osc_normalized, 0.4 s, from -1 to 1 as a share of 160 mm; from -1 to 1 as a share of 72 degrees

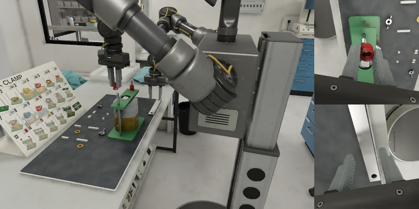R 373 -250 897, 0 0 -100, -100 -6 0, 40. L 433 78 1081, 1 0 -100, 98 -20 1, 20. Base. Camera 46 827 1386, 26 -87 -43, -96 -28 0

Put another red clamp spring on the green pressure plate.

[0.000, 0.000, 0.000, 0.000, 0.000, 0.000, 0.27, -0.017, 0.000, -0.022, 0.000, 0.000, 0.000, 1.00, 0.000, 0.000, 0.000]
